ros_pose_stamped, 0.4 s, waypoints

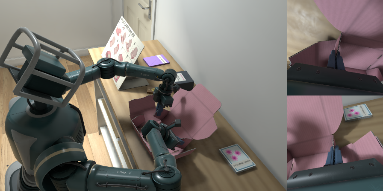R 551 -115 66, 75 2 -67, 2 -100 -1, 2. L 550 97 61, -20 -1 -98, 1 -100 1, 2. Base. Camera 19 -806 989, 35 70 -62, 91 -42 4
right_pose: {position: {x: 0.5512, y: -0.1148, z: 0.0659}, orientation: {x: -0.913, y: -0.007, z: -0.409, w: 0.008}}
right_gripper: {position: 0.0019}
left_pose: {position: {x: 0.5495, y: 0.0972, z: 0.0610}, orientation: {x: 0.995, y: 0.002, z: -0.102, w: 0.007}}
left_gripper: {position: 0.0024}
base: {forward: 0.0000, left: 0.0000, turn_left: 0.000}

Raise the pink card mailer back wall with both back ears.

right_pose: {position: {x: 0.5498, y: -0.1156, z: 0.0600}, orientation: {x: -0.915, y: -0.006, z: -0.403, w: 0.006}}
right_gripper: {position: 0.0130}
left_pose: {position: {x: 0.5506, y: 0.0995, z: 0.0602}, orientation: {x: 0.995, y: 0.006, z: -0.099, w: 0.003}}
left_gripper: {position: 0.0000}
base: {forward: 0.0000, left: 0.0001, turn_left: 0.001}
